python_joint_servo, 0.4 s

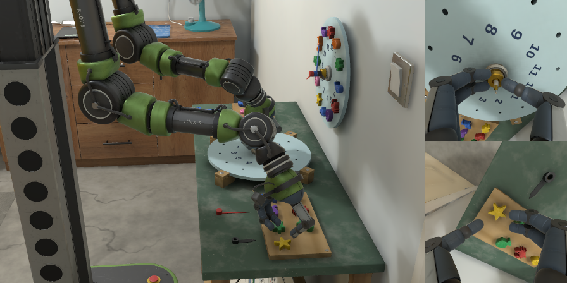R joints 19 -1 90 -27 -53 -139, 489 -411 50, 5 -5 -100, -63 77 -7, 39, tips 0 -28 129, 12 27 130, -12 27 130. L joints -35 7 82 -35 -67 -118, 495 0 53, 1 0 -100, 95 32 1, 16, tips 0 16 127, 12 -16 131, -12 -17 131. Torso joints 746. Base. Camera 277 -1315 728, 6 89 -44, 100 -7 -1
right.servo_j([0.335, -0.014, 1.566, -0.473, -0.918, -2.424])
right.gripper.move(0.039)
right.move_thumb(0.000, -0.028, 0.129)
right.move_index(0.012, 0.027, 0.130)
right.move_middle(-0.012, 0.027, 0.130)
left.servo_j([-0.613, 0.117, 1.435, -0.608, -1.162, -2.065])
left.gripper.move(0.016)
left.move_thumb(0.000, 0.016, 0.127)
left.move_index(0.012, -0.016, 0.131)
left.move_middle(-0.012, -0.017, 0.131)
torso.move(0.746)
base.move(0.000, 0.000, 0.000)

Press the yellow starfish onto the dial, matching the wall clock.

right.servo_j([0.335, -0.013, 1.565, -0.474, -0.919, -2.423])
right.move_index(0.012, 0.028, 0.130)
right.move_middle(-0.012, 0.028, 0.130)
left.servo_j([-0.572, 0.082, 1.473, -0.439, -0.992, -2.421])
left.gripper.move(0.001)
left.move_thumb(0.000, 0.001, 0.119)
left.move_index(0.012, 0.002, 0.117)
left.move_middle(-0.012, 0.002, 0.119)
